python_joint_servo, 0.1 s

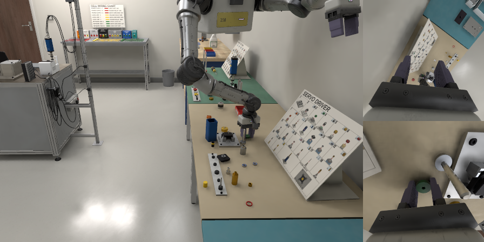R joints 37 25 -88 83 42 -67 86, 381 -102 19, 0 0 -100, -31 -95 0, 31. L joints 86 -13 -54 35 44 -90 32, 712 -75 538, 36 -3 -93, -13 -99 -2, 55. Torso joints 586. Base. Camera 1199 -976 633, -78 47 -42, 51 86 0
right.servo_j([0.644, 0.433, -1.534, 1.453, 0.727, -1.164, 1.501])
right.gripper.move(0.031)
left.servo_j([1.506, -0.235, -0.935, 0.612, 0.765, -1.573, 0.565])
left.gripper.move(0.055)
torso.move(0.586)
base.move(0.000, 0.000, 0.000)

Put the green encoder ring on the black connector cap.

right.servo_j([0.681, 0.488, -1.555, 1.555, 0.748, -1.198, 1.485])
right.gripper.move(0.020)
left.servo_j([1.509, -0.236, -0.934, 0.609, 0.766, -1.573, 0.564])
